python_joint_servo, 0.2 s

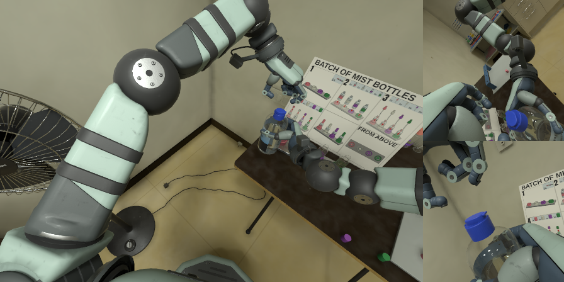R joints 119 41 31 127 -30 45 -2, 530 -61 243, 40 88 -26, 91 -42 0, 46, tips 12 9 104, 17 68 105, 4 68 105, -11 72 102. L joints 119 -6 63 38 46 -77 -118, 533 -70 334, -2 -11 -99, 31 94 -11, 26, tips 13 -12 90, 13 -66 91, 5 -37 62, -8 -34 55. Torso joints 660. Base. Head 13 52. Camera 124 21 650, 60 14 -79, 22 -97 0
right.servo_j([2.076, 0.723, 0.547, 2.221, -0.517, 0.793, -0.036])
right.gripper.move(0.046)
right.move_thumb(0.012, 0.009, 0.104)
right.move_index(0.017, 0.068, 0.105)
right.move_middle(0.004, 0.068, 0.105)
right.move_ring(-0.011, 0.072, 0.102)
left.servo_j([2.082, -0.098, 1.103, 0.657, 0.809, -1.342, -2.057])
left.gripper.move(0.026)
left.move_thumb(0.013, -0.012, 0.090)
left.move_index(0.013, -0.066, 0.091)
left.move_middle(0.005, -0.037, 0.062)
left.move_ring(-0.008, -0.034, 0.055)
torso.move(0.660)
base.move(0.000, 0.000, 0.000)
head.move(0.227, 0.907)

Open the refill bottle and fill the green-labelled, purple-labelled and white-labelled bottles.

right.servo_j([2.077, 0.727, 0.544, 2.213, -0.513, 0.781, -0.031])
right.gripper.move(0.031)
right.move_thumb(0.015, 0.041, 0.097)
right.move_index(0.017, 0.049, 0.102)
right.move_middle(0.004, 0.056, 0.102)
right.move_ring(-0.010, 0.066, 0.101)
left.servo_j([2.078, -0.118, 1.078, 0.628, 0.789, -1.364, -2.042])
left.gripper.move(0.027)
left.move_index(0.012, -0.066, 0.092)
left.move_middle(0.005, -0.037, 0.063)
left.move_ring(-0.008, -0.034, 0.056)
base.move(-0.010, 0.011, 0.009)
